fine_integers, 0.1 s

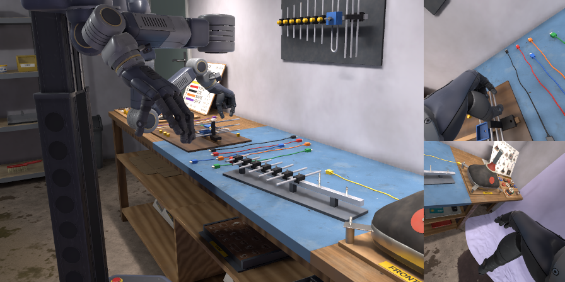R 291 -460 264, 0 0 -100, 94 -34 0, 96, tips 15 -12 123, 21 106 124, 4 106 125, -13 107 122, -28 104 102. L 365 436 131, 4 2 -100, -78 -62 -5, 14, tips 16 -26 125, 15 -68 125, 6 -43 74, -10 -40 66, -22 -39 59. Base. Camera 464 -1270 452, -9 97 -24, 100 9 -4
29112,-45993,26381,-25663,-18034,11,9600,1496,-1204,12306,2111,10566,12423,396,10634,12532,-1254,10669,12163,-2815,10436,10223,36502,43584,13112,-27967,13456,-459,1445,1552,-2606,12451,1512,-6801,12515,631,-4300,7424,-972,-4005,6617,-2165,-3935,5921,0,0,0

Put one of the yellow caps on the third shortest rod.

29112,-45973,26391,-25670,-18036,14,9600,1492,-1200,12307,2113,10562,12425,393,10631,12533,-1256,10666,12164,-2816,10434,10224,34653,48778,13098,-28845,11335,-386,1464,1530,-2546,12447,1515,-6809,12520,619,-4320,7403,-973,-3993,6594,-2148,-3937,5923,-3,4,2
